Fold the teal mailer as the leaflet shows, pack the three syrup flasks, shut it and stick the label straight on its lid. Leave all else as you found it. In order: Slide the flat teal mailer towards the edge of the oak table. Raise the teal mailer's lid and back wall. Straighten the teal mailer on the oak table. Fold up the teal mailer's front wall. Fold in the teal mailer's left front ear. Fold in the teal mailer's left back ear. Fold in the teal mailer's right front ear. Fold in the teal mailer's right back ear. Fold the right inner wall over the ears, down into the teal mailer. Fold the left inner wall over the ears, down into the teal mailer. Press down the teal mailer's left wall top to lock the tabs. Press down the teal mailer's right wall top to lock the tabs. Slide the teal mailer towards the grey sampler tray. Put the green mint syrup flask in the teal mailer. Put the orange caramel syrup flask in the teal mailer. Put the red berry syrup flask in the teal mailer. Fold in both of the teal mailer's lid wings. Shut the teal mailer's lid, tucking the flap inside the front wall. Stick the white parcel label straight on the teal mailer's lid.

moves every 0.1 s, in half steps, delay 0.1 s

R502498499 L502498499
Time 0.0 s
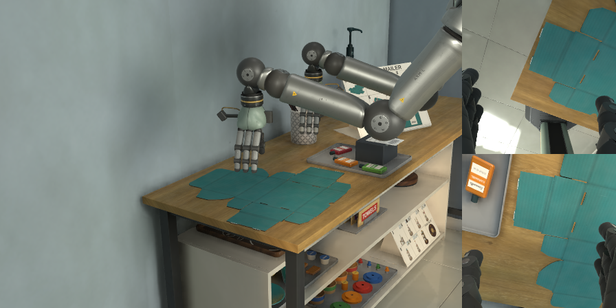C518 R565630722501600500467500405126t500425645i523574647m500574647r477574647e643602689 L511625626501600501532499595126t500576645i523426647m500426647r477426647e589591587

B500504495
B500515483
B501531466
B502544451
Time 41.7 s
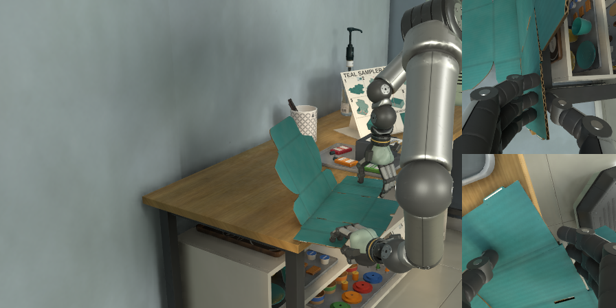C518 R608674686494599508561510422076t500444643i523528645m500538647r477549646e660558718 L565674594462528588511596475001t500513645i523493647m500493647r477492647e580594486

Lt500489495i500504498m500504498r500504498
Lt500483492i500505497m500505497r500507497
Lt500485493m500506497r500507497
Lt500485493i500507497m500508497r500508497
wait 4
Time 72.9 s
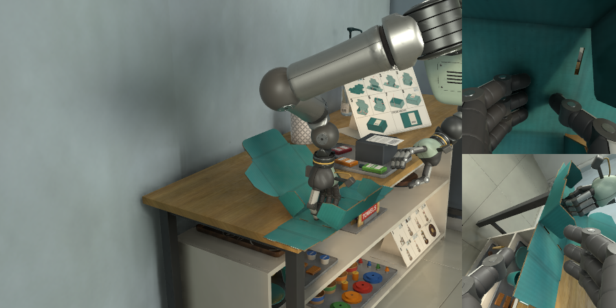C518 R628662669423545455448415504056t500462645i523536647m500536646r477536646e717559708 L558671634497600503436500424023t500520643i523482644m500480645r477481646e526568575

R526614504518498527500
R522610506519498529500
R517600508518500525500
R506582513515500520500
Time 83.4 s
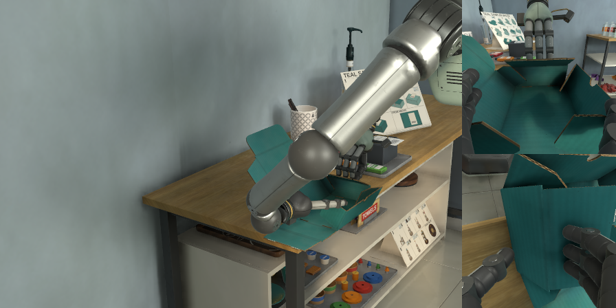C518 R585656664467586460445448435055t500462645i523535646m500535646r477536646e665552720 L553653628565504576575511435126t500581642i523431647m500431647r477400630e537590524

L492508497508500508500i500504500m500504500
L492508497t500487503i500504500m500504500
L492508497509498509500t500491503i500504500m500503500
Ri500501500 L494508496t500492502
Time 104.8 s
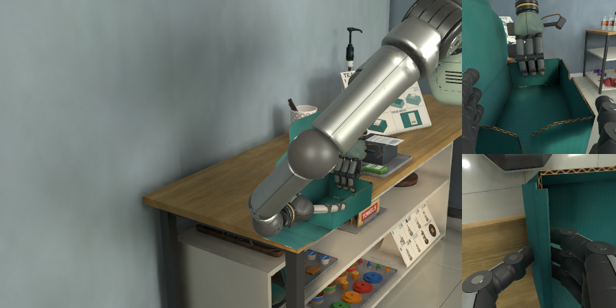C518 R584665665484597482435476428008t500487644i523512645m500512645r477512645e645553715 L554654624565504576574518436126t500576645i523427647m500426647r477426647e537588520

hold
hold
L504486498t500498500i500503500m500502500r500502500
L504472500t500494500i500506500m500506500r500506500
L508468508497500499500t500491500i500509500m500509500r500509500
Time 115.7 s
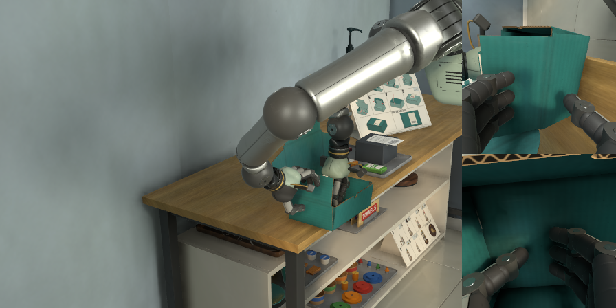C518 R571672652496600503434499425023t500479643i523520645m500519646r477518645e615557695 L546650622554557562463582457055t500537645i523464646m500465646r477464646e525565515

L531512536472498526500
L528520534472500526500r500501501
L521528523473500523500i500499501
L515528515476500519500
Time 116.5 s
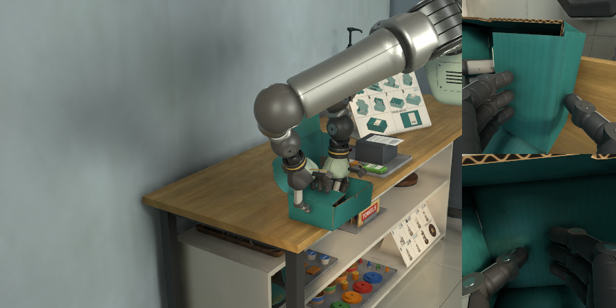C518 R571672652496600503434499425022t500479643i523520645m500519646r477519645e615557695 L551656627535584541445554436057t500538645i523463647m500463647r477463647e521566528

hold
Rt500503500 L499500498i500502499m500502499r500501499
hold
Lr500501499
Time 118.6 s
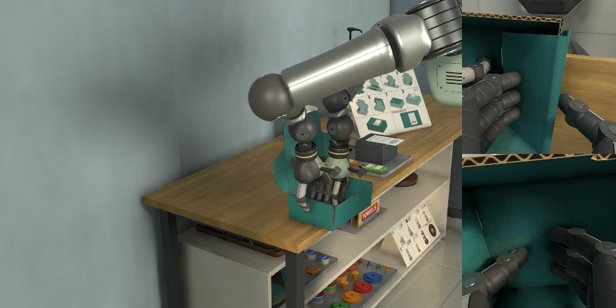C518 R571672653496600503434499425022t500479644i523520645m500519646r477519645e615557695 L552660628515597517436523426040t500529644i523471646m500471646r477471646e519566549

L500512500487500510500
L500516500482500514500t500496500i500503500r500503500
L500518500479500518500m500503500r500503500
L499516498483500516500t500497500i500503500
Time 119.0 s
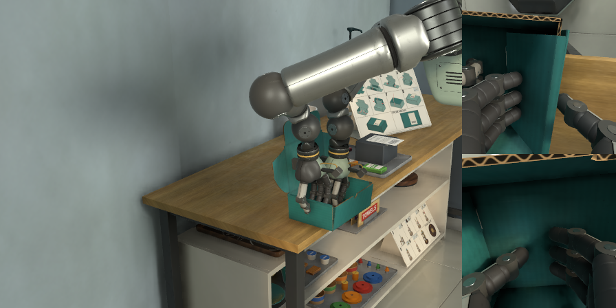C518 R571672653496600503434499425022t500479644i523520645m500519646r477519645e615557695 L551662628507599508435511425035t500526644i523473646m500473646r477473646e521566560

L498510496487500510500t500497500m500502500r500502500e506490543
L498504495493500505500t500497499m500502500r500502500
L499502498497500503500t500497500i500502500m500503500r500503500
L499502498i500503500
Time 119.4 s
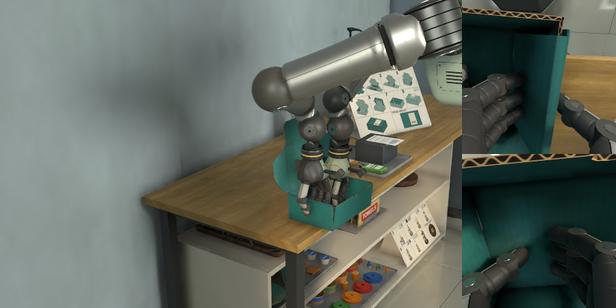C518 R571672653496600503434499425022t500479643i523520645m500519646r477519645e615557695 L551664627500600500435501424031t500523644i523475646m500475646r477475646e522565566

Lt500498500r500503500
Lt500498500i500503500m500503500r500503500
Lt500498500r500503500
Li500503500m500503500r500503500
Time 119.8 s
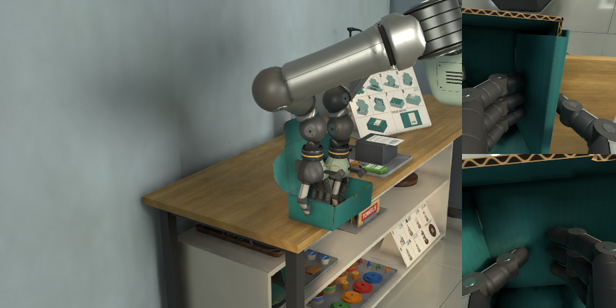C518 R571672653496600503434499425022t500479643i523520645m500519646r477519645e615557695 L551664627500600500435500424027t500522644i523476646m500476646r477476646e522565566

Lt500497499i500503499m500503499r500504499
L499500498i500504499m500504499
L498500496501500497500t500496499r500504499
L498498496508500492500t500496499i500504499m500504499r500504499
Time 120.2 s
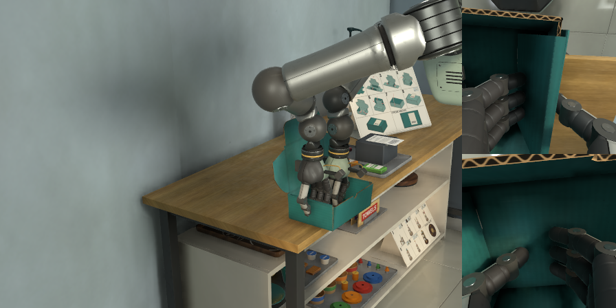C518 R571672653496600503434499425022t500479643i523520645m500519646r477519645e615557695 L551664627500600500435500424025t500520644i523477646m500477646r477477646e522565565

L498498496514500487500t500496499i500504499m500504499r500505499
L500498496520500485500t500495499i500505499m500505499r500505499
L498500496520500485500t500494498i500505499m500505499r500505499
L498500496515500489500t500494498i500505499m500505499r500506499
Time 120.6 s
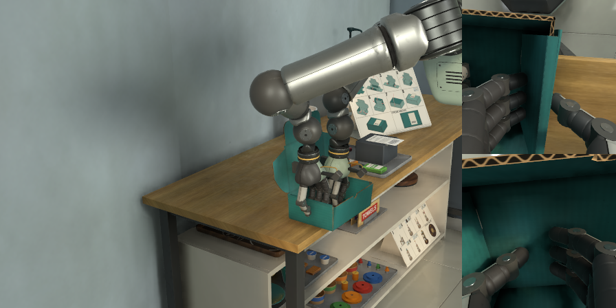C518 R571672653496600503434499425022t500479643i523520645m500519646r477519645e615557695 L550664627509599511436514425021t500518643i523479646m500479646r477479646e520566553

L499500498508500492500t500493498i500505499m500506499r500506499
Lt500493498i500506499m500506499r500506499
Lt500493498i500506499m500506499r500506498
Lt500492498i500506499m500506499r500506499
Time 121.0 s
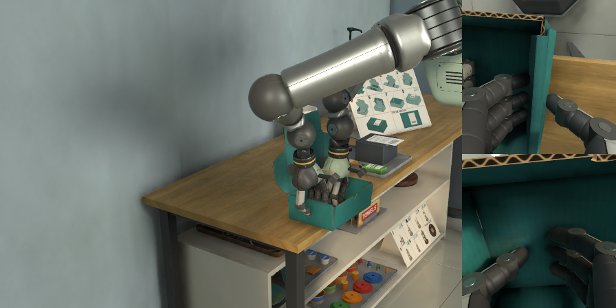C518 R571672653496600503434499425022t500479644i523520645m500519646r477519645e615557695 L550664626514598515436521426015t500515642i523483646m500483646r477483646e519566549

Lt500491497m500506498r500506498
Lt500489496i500506498m500506498r500507498
Lt500488496i500507498m500507498r500507498
L503500501505500496500r500508498
L502500499511500491500t500487495i500507498m500508498
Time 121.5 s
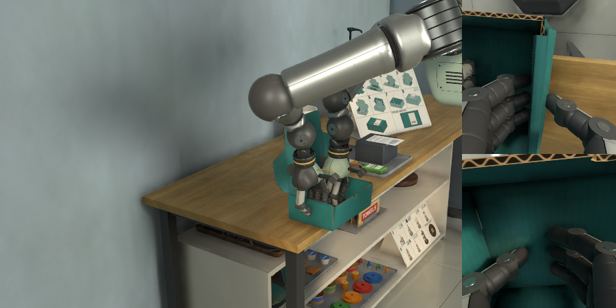C518 R571672653496600503434499425022t500479644i523520645m500519646r477519645e615557695 L550664626514598516436521426013t500515643i523484646m500484646r477484646e519566548

L501500497516500486500t500486494i500507497r500508497
L502500499520500485500t500485494i500509497m500509497r500509497
L502498499515500489500
Lt500484493i500509497m500510496r500510496
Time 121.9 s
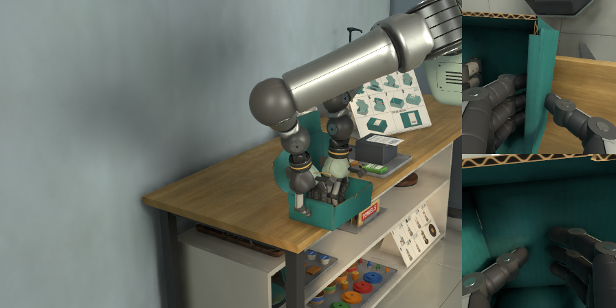C518 R571672652496600503434500425022t500479644i523520645m500519646r477519645e615557695 L549664626523594527439535429010t500513642i523485646m500485646r477485646e520567539

L506498504498500501500
L507498506492500506500i500509497r500510496
L507498506487500510500
L507498506486500513500
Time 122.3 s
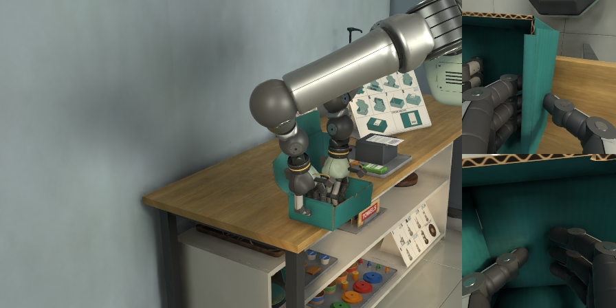C518 R571672652496600503434500425022t500479644i523520645m500519646r477519645e615557695 L549664626521595524439532428006t500512642i523488645m500488645r477488645e520566543

L507498506489500509500
hold
Lt500484493i500506498m500506498r500506498
hold
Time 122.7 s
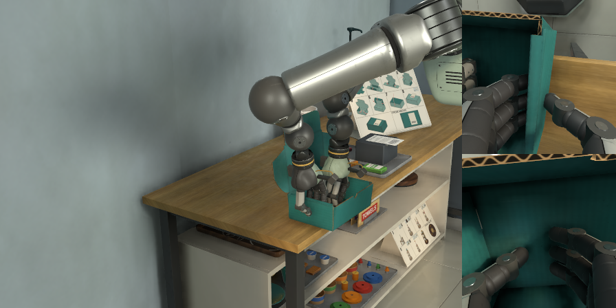C518 R571672652496600503434500425022t500479644i523520645m500519646r477519645e615557695 L550664626516597518437524426006t500513643i523489645m500488645r477488645e519566547

hold
L503500503504500498500
L503500503508500494500
L503498501508500492500
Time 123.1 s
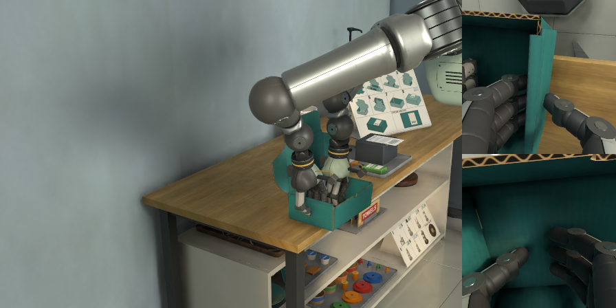C518 R571672652496600503434500425022t500479644i523520645m500519646r477519645e615557695 L549664626518596522438528427005t500512643i523489645m500489645r477488645e519566544

Lt500483492m500507497r500508497
Li500507497
Lm500507497
Li500507498m500507498
L506498504
hold
L507498506497500503500
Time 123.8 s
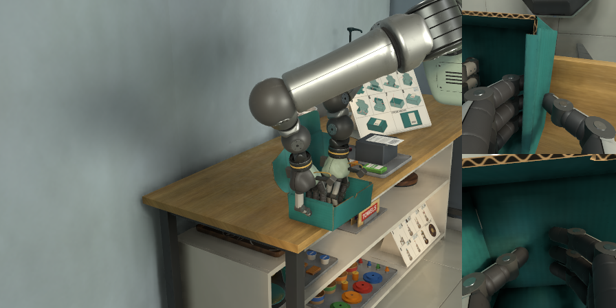C518 R571672652496600503434500425022t500479644i523520645m500519646r477519645e615557695 L549664626520596522438530427004t500511643i523489645m500489645r477489645e520566543

L507498506492500508500
L508498508488502512500
L508498508486502513500
L508500508486500513500e501494552
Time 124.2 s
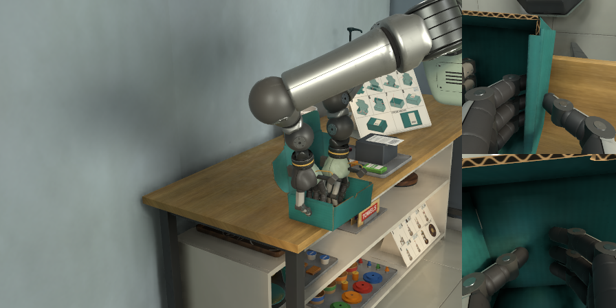C518 R571672652496600503434500425022t500479644i523520645m500519646r477519645e615557695 L550664626512598514436519426004t500512643i523490645m500490645r477490645e520566550

L508500508486500513500t500483492r500506498
L505500507489500509500
Li500505498
L504500505
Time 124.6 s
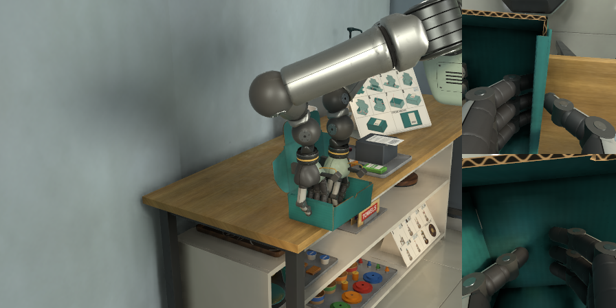C518 R571672653496600503434500425022t500479644i523520645m500519646r477519645e615557695 L550664626507600507435510424004t500512643i523490645m500490645r477490645e520565557

hold
hold
R506478504t500501501i500502502m500501501r500501501
R509438505t500491502i500511503m500510502r500510502
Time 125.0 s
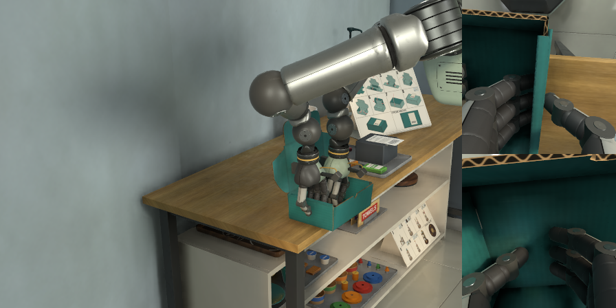C518 R572671653496600503434500425022t500480644i523520645m500519646r477519645e615556695 L550664626507600507435510424004t500512643i523490645m500490645r477490645e520566558

R517406503500498504500t500475502i500524502m500523502r500524502 Lt500482491i500507497m500507497r500507497
R527400501496500506500t500466501i500531500m500527501r500527502e529438542
R524412500485512506500i500523500m500523500r500524500e545446548
R517430499470524502500i500515498m500517498r500517498e568472555
